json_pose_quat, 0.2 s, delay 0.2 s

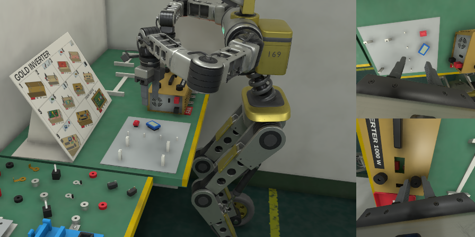R 327 -131 93, 0 0 -100, 98 21 0, 31. L 354 251 134, 0 0 -100, -45 -89 0, 50. Base. Camera 226 1440 710, 2 -88 -48, -100 -4 3
{"right": {"position": [0.327, -0.131, 0.093], "rotation": [0.001, -0.628, -0.778, 0.000], "gripper": 0.031}, "left": {"position": [0.354, 0.251, 0.134], "rotation": [0.000, 0.973, -0.231, 0.000], "gripper": 0.050}, "base": [0.000, 0.000, 0.000]}

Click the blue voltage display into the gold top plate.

{"right": {"position": [0.327, -0.131, 0.100], "rotation": [0.001, -0.634, -0.773, 0.000], "gripper": 0.037}, "left": {"position": [0.349, 0.225, 0.075], "rotation": [0.000, 0.940, -0.342, 0.000]}}
